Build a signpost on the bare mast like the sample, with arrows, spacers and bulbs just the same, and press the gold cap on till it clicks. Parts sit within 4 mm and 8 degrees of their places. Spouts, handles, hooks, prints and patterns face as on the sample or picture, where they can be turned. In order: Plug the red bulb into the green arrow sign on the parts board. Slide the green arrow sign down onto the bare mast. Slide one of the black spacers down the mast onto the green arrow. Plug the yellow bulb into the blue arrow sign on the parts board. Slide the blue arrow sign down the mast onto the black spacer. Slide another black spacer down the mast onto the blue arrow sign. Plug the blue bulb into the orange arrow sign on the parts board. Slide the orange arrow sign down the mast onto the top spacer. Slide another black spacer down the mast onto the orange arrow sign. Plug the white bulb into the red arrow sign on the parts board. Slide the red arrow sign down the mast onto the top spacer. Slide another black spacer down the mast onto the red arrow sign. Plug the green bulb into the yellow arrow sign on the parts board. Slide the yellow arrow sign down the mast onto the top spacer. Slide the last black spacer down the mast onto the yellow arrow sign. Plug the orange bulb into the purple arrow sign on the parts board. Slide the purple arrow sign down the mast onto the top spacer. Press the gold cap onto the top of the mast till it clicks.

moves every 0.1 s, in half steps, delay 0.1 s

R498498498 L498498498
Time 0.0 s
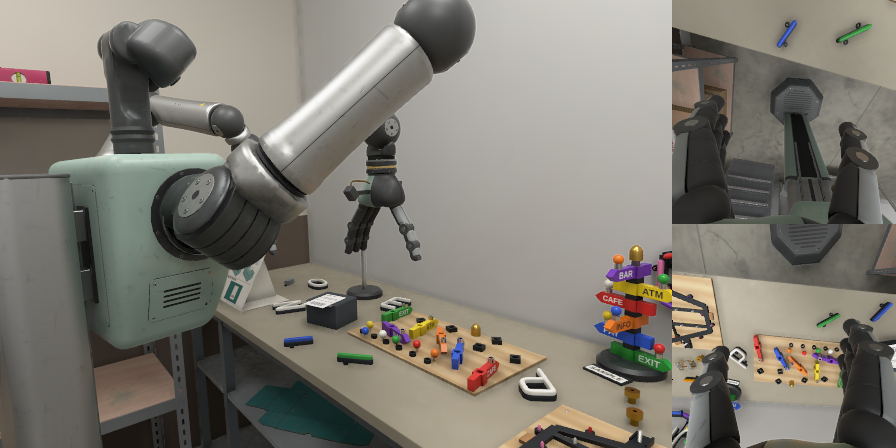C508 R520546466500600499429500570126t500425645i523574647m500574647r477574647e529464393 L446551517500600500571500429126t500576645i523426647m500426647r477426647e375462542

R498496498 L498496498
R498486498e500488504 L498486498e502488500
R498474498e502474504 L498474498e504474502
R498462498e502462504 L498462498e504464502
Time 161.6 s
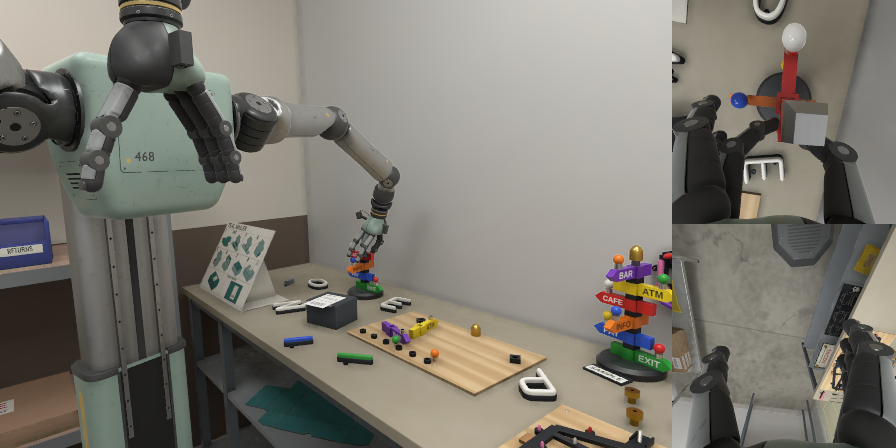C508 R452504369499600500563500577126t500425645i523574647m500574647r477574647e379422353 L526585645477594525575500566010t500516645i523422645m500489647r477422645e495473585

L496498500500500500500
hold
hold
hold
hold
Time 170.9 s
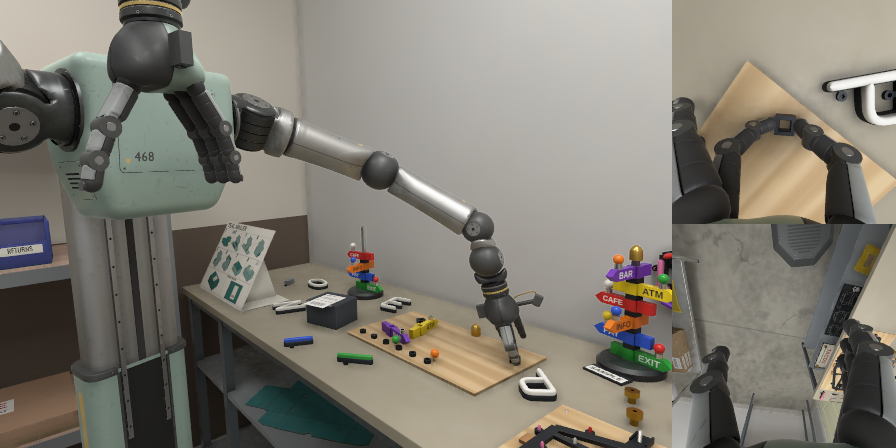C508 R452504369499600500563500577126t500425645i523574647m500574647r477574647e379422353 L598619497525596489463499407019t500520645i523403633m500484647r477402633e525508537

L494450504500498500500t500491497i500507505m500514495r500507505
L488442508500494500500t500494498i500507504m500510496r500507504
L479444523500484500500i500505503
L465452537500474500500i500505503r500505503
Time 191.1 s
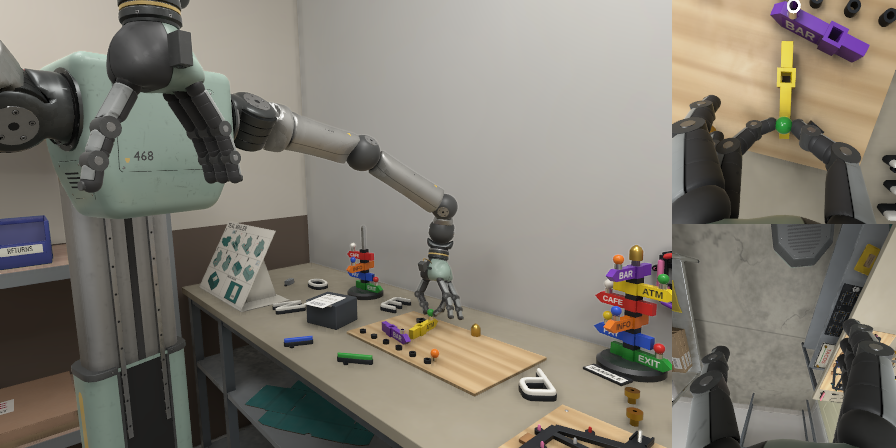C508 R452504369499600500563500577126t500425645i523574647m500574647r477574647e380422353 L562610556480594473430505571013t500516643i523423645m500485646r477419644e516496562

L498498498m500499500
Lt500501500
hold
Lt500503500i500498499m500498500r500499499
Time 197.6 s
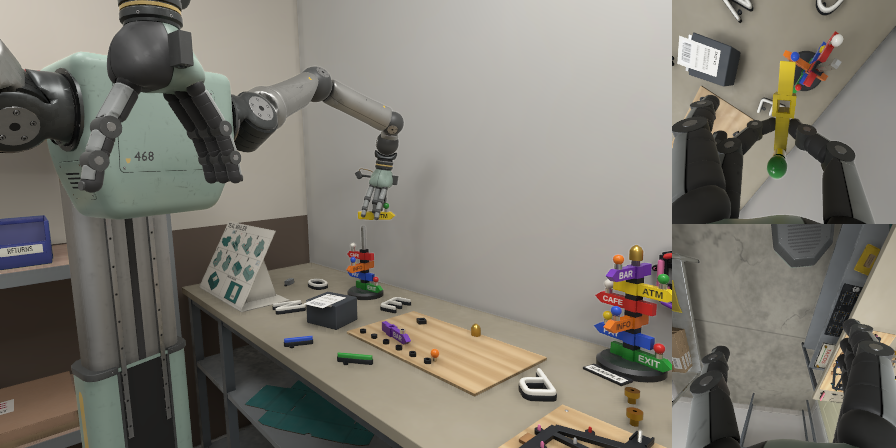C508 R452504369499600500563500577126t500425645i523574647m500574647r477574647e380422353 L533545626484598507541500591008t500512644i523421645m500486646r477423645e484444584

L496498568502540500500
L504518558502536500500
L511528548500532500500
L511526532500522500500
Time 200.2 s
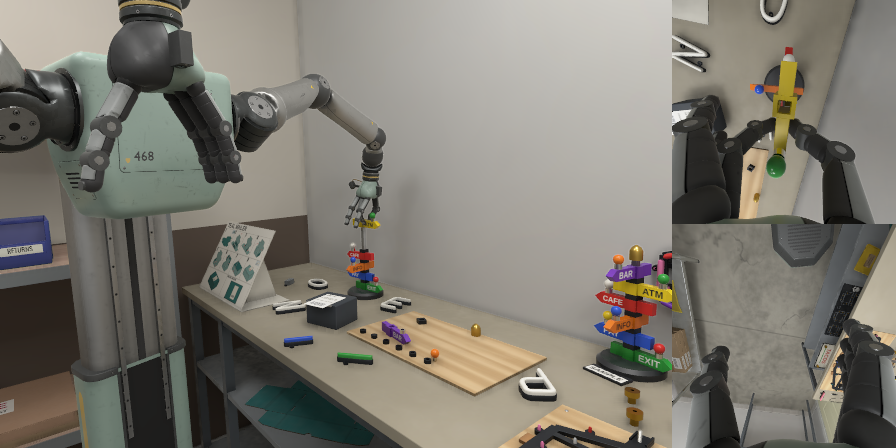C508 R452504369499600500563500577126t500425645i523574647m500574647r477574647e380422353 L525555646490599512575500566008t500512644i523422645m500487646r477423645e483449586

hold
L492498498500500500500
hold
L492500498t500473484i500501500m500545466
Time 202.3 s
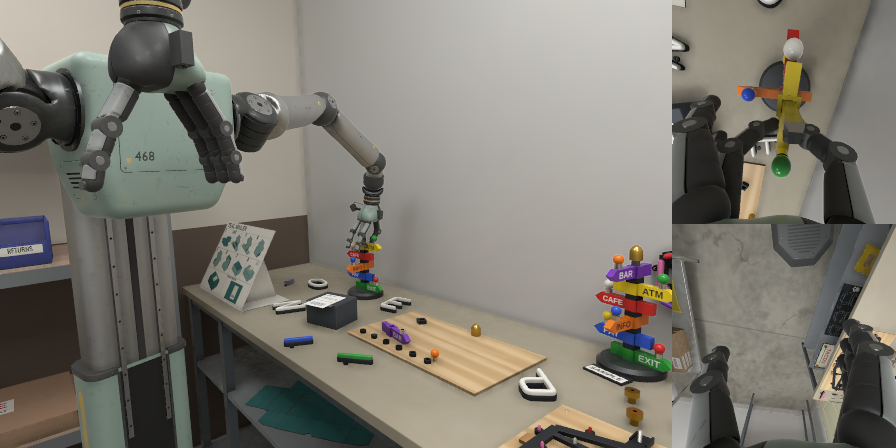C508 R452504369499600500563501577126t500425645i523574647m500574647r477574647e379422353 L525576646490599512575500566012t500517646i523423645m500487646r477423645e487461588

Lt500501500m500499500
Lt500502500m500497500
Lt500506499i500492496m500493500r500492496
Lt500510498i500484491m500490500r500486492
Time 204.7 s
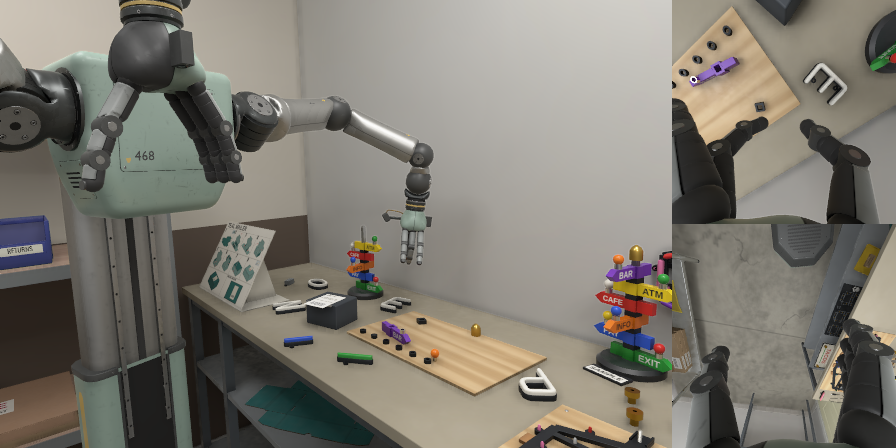C508 R452504369499600500563501577126t500425645i523574647m500574647r477574647e379422353 L552579580486599501509500600037t500528645i523398629m500474646r477398629e497466582

L515602448500478500500
L513600458500482498500
L509590464500486498500
L505570474500490498500
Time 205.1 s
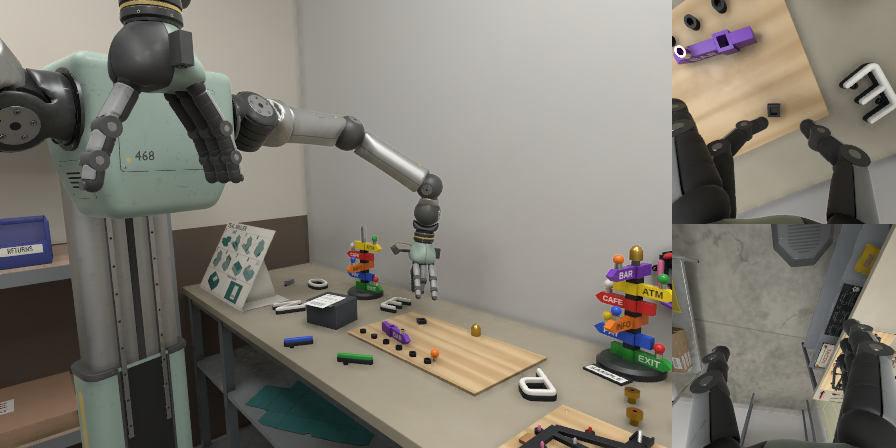C508 R452504369499600500563500577126t500425645i523574647m500574647r477574647e379422353 L555602569485599499493500600037t500528645i523398629m500474646r477398629e506481576

L503548482500494498500
L500526490500496498500
L498512494
L498506496
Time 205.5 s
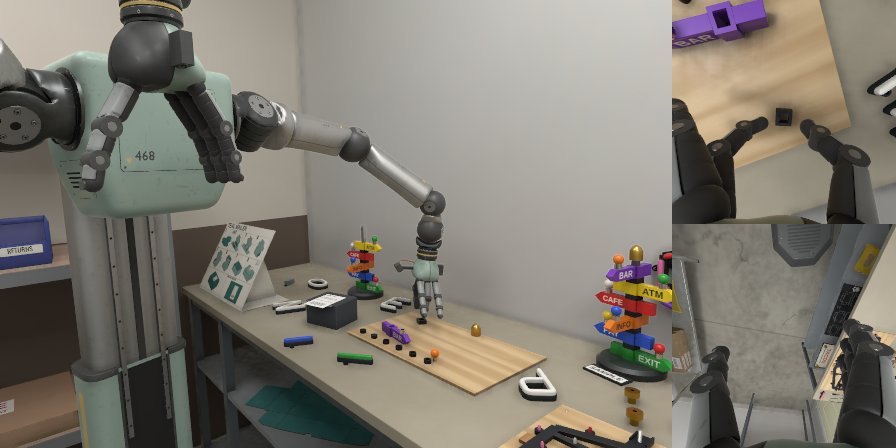C508 R452504369499600500563500577126t500425645i523574647m500574647r477574647e379422353 L556611566486599498488500599037t500528645i523398629m500474646r477398629e510489572

hold
L498498500
hold
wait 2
L498506502500498500500
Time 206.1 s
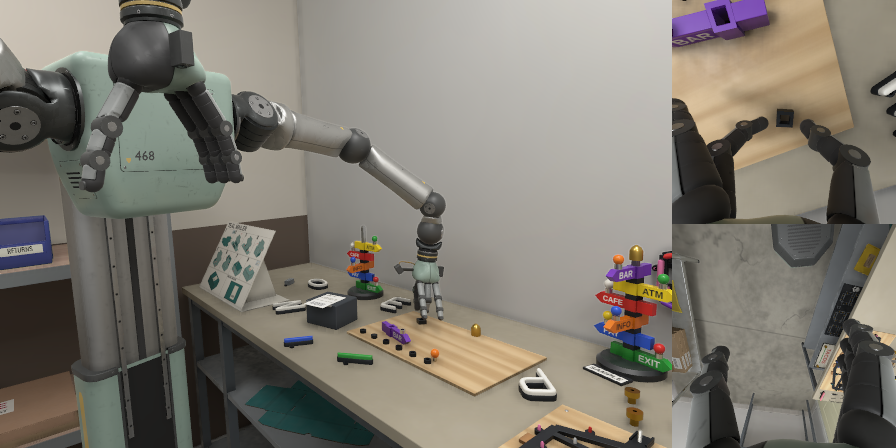C508 R452504369499600500563501577126t500425645i523574647m500574647r477574647e379422353 L556612566486599498488500599037t500528645i523398629m500474646r477398629e510490571

L500516502
L502524502500498498500
L502524502500498498500
L498520500500498500500
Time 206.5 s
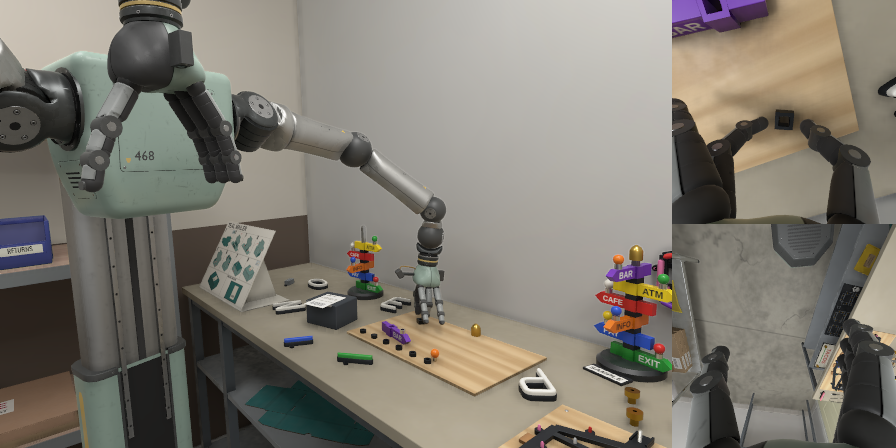C508 R452504369499600500563500577126t500425645i523574647m500574647r477574647e379422353 L557616566487599498487500599037t500528645i523398629m500474646r477398629e511493570

L498516500
hold
L496500500
hold
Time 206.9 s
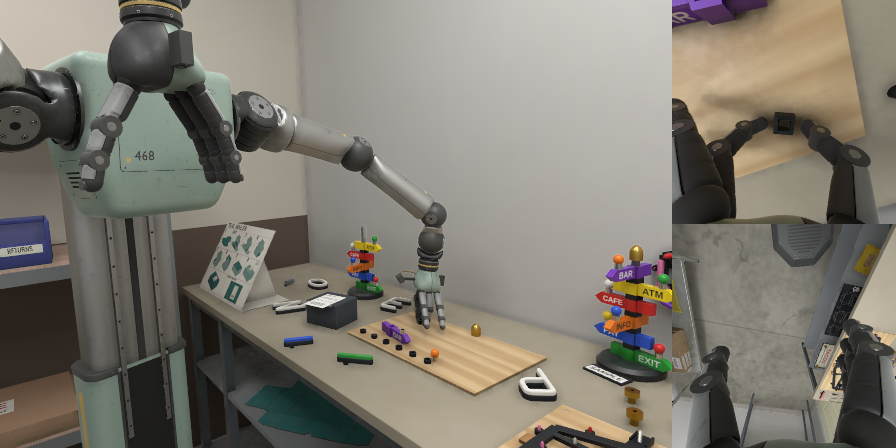C508 R452504369499600500563500577126t500425645i523574647m500574647r477574647e379422353 L557619566486599498486500599037t500528645i523398629m500474646r477398629e511496568

hold
Lt500497500m500503500
Lt500496500m500504500
hold
Lt500496500m500504500
Lt500496500m500504500
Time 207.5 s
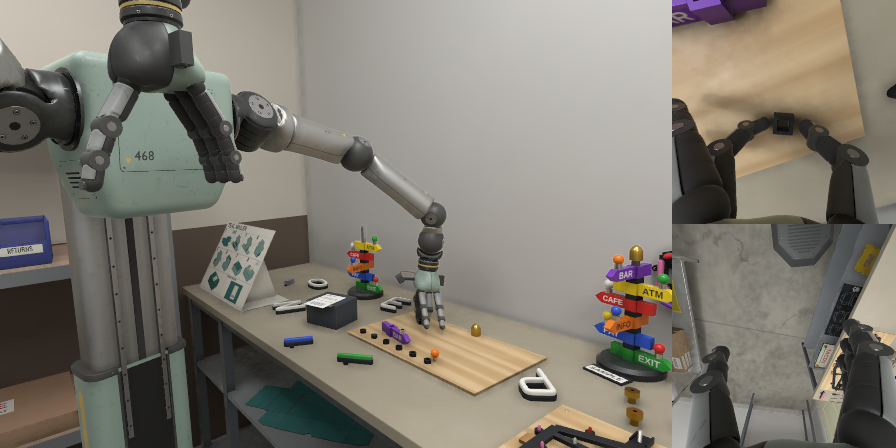C508 R452504369499600500563500577126t500425645i523574647m500574647r477574647e379422353 L557619566486599498486500599031t500526645i523398629m500477646r477398629e511496568

Lt500496500m500504500
Lt500496500m500504500
Lt500496500m500504500
Lt500496500m500504500
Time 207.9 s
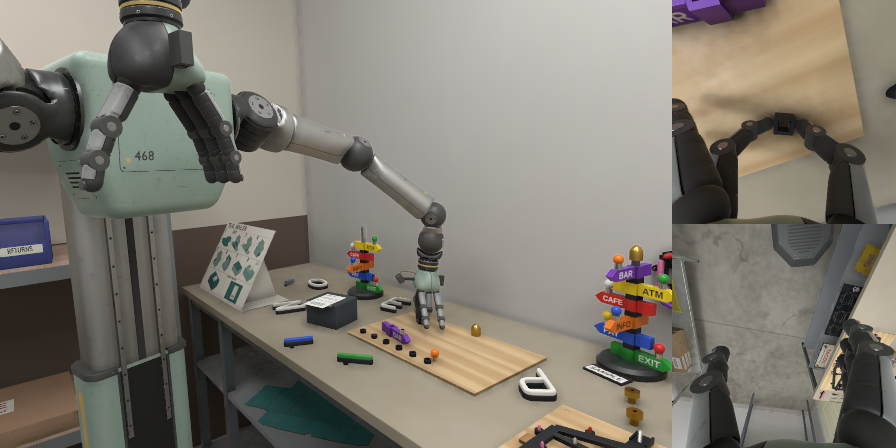C508 R452504369499600500563500577126t500425645i523574647m500574647r477574647e379422353 L557619567486599498486500599024t500522645i523398629m500481646r477398629e511496568

Lt500498500m500501500
Lt500496499m500506498r500501501
Lt500491497i500504503m500514495r500506505
Lt500487495i500507506m500519492
Lm500517493r500506505
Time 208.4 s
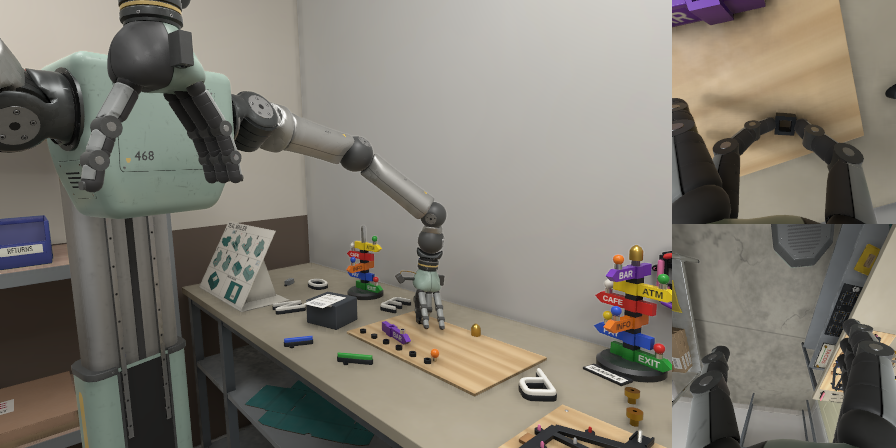C508 R452504369499600500563500577126t500425645i523574647m500574647r477574647e379422353 L557619567486599498486500599019t500521645i523400631m500484646r477401632e511496568

L498492496t500487496i500506505m500518493r500506505
L498476498t500487496i500506505r500507505
L498456502500498500500i500506505r500507505
L496440506500494500500t500492497i500505503m500513495r500507504
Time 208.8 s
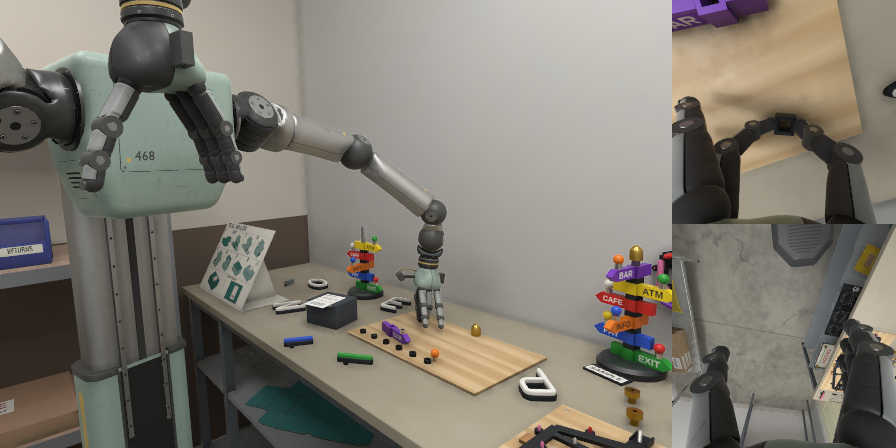C508 R452504369499600500563501577126t500425645i523574647m500574647r477574647e379422353 L557616566486599498486500599019t500520645i523407637m500484646r477408638e511495569

L495430518500484500500t500495498m500508497r500507504
L493426534500468500500
L491424552500452500500i500497498r500505503
L486420566500442500500
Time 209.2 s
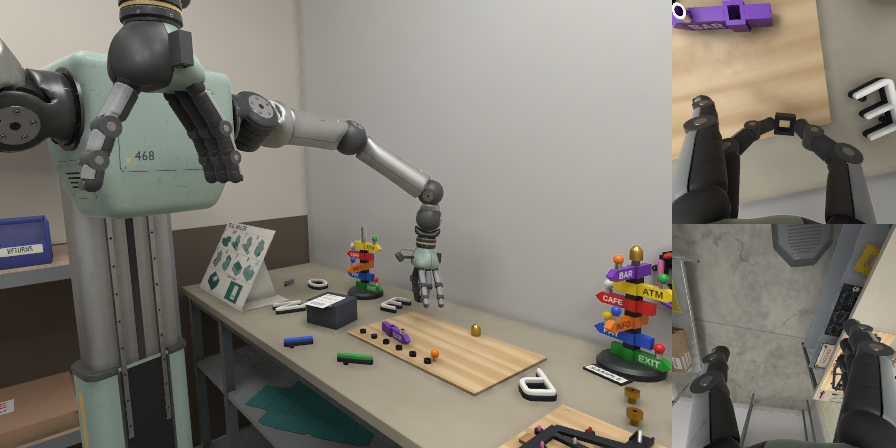C508 R452504369499600500563500577126t500425645i523574647m500574647r477574647e379422353 L557604570487599497473500596020t500520645i523415642m500483646r477415642e508484574

L480416577498440500500
L476416583498440500500e459442531
L472418587500440500500e455450529
L466422589500440500500
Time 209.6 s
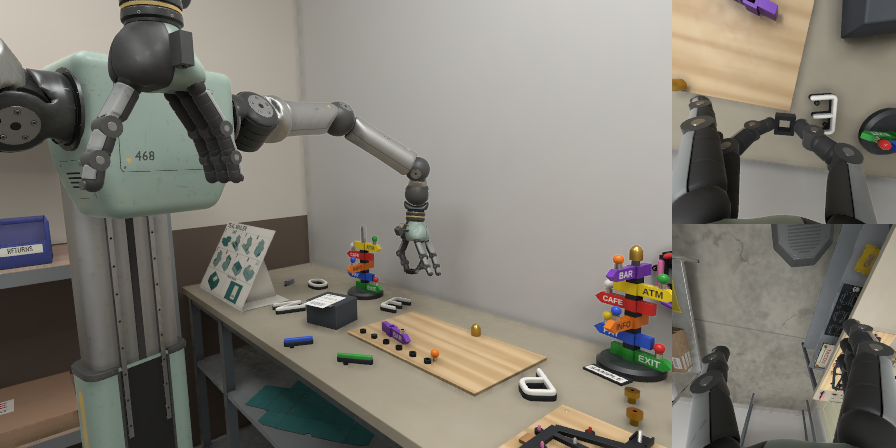C508 R452504369499600500563501577126t500425645i523574647m500574647r477574647e379422353 L553584589490599490430500571020t500520644i523413642m500483646r477418644e500470581

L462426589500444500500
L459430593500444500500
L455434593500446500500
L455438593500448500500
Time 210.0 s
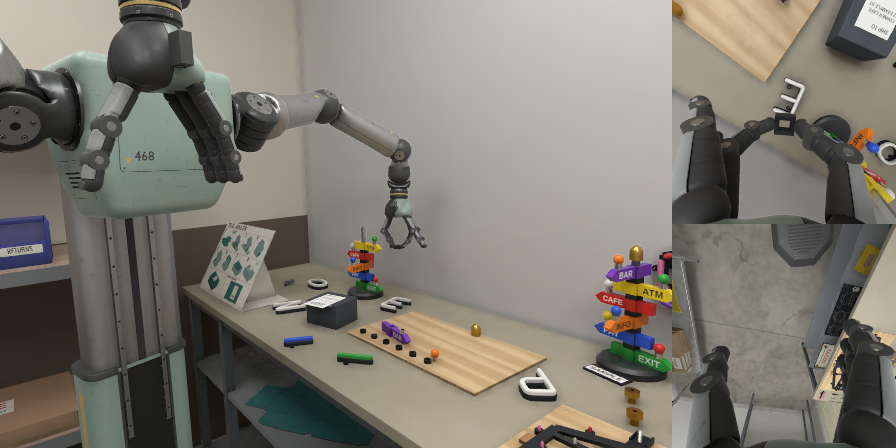C508 R452504369499600500563500577126t500425645i523574647m500574647r477574647e379422353 L546568609495599487406500535020t500520644i523413641m500483646r477418644e489460586

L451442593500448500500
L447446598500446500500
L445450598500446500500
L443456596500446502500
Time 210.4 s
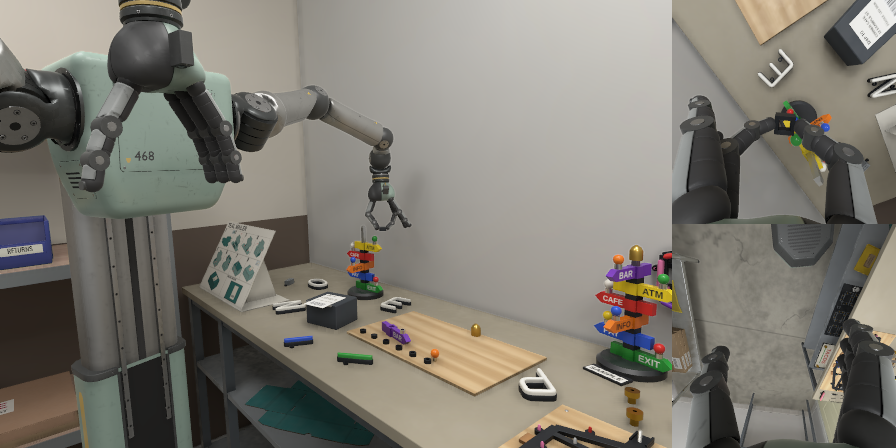C508 R452504369499600500563500577126t500425645i523574647m500574647r477574647e379422353 L535556630501599486400500495020t500520644i523413641m500483646r477418644e482456589

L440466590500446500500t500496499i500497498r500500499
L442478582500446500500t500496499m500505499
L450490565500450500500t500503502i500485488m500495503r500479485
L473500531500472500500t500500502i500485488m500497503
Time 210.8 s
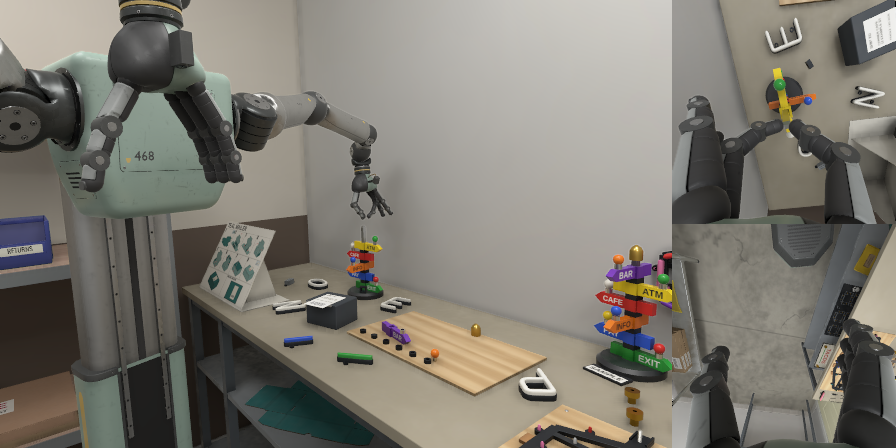C508 R452504369499600500563500577126t500425645i523574647m500574647r477574647e380422353 L524550650506599487411500455005t500515643i523412641m500492643r477418643e480460591

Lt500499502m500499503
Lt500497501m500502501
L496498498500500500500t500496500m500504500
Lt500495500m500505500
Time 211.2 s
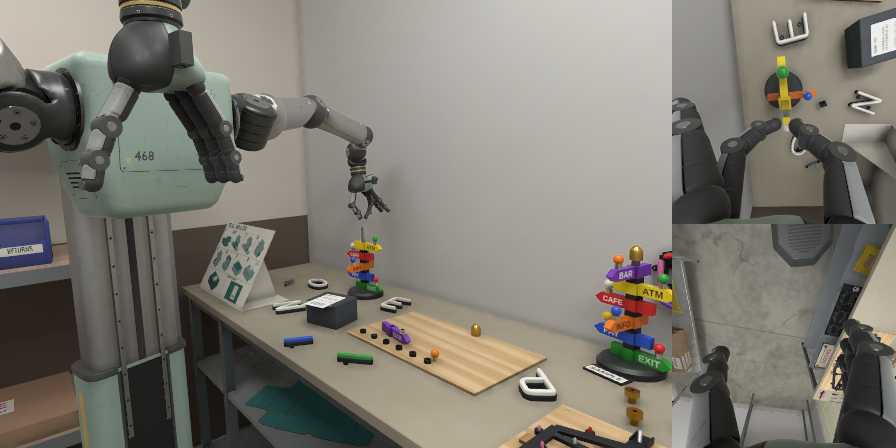C508 R452504369499600500563500577126t500425645i523574647m500574647r477574647e380422353 L522550652507599488415500448007t500514645i523401632m500490647r477398629e480463592

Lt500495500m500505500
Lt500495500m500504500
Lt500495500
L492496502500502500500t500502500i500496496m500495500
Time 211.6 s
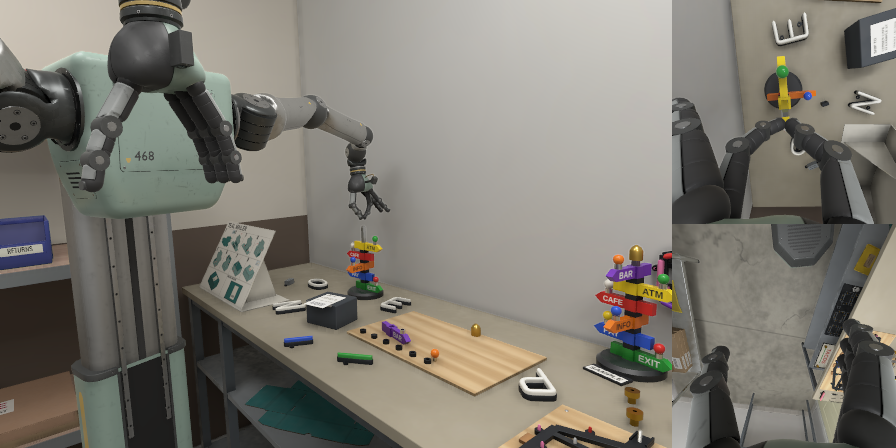C508 R452504369499600500563501577126t500425645i523574647m500574647r477574647e380422353 L522550652507599487415499448000t500510645i523401632m500494647r477398629e480463592

L482492513502506500500t500507500m500492500
L469490523502514500500t500510500m500489500
L453488533502526500500t500512500m500488500
L445486536504538502500t500513500m500488500
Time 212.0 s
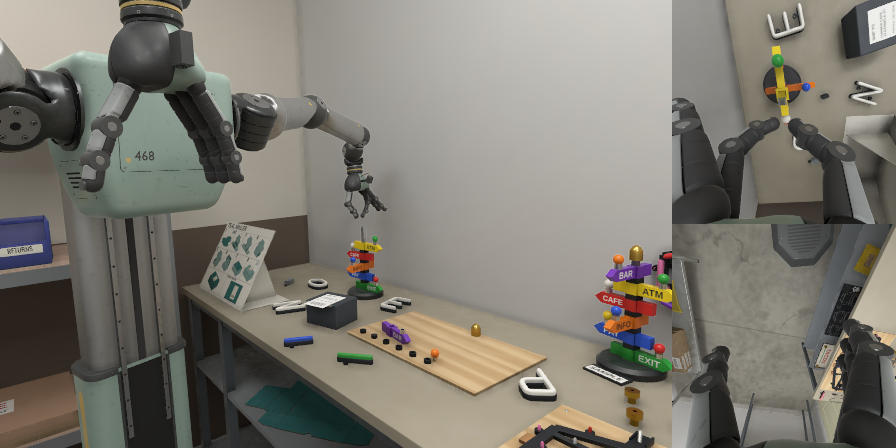C508 R452504369499600500563500577126t500425645i523574647m500574647r477574647e380422353 L517549656506599488411500455012t500516645i523401632m500486647r477398629e480463592

L445488528508546502500t500513500m500488500
L448492515508554502500t500509500
L452494505508560502500
L458498497510562500500
